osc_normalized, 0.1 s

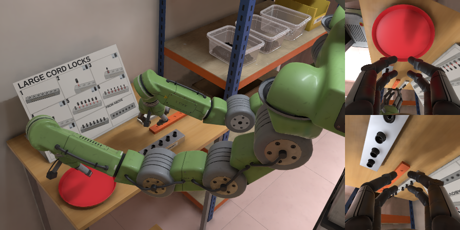R 586 -28 89, 19 -39 -90, 90 44 0, 21, tips 18 -19 146, 18 19 146, -18 19 147, -18 -19 147. L 607 303 104, 3 -45 -89, 100 7 0, 21, tips 18 19 146, 18 -19 146, -18 -18 146, -18 19 147. Base. Camera -24 780 943, 42 -64 -64, -81 -58 4

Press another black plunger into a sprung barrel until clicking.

[0.036, -0.139, 0.006, -0.001, 0.001, -0.043, 0.66, 0.000, 0.000, 0.000, 0.000, 0.000, 0.000, 0.000, 0.000, 0.000, 0.000, 0.000, 0.000, 0.000, 0.000, 0.000, 0.000, 0.000, 0.000, 0.66, 0.000, 0.000, 0.000, 0.000, 0.000, 0.000, 0.000, 0.000, 0.000, 0.000, 0.000, 0.000, 0.000, 0.000, 0.000]
